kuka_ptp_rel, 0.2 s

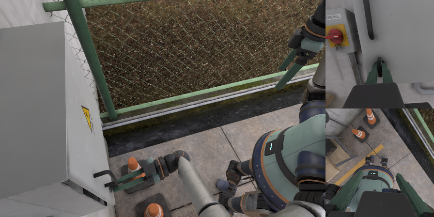R joints 160 8 -107 64 -23 115 -119, 283 -37 1434, 0 0 -100, 0 -100 0, 80. L joints 111 45 -130 97 -163 91 -66, 611 437 1189, 66 75 -5, 75 -66 -1, 10. Torso joints 423. Camera 442 487 1808, 23 -52 -82, -89 -46 4

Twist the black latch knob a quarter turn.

R: PTP_REL {A1 -0.07, A2 -0.23, A3 0.00, A4 -0.52, A5 -0.03, A6 0.28, A7 -0.13}
L: PTP_REL {A1 -0.12, A2 -4.71, A3 0.63, A4 1.40, A5 5.11, A6 8.75, A7 2.07}
L: GRIP(0.0)
SET_torso({t1 -1.2})
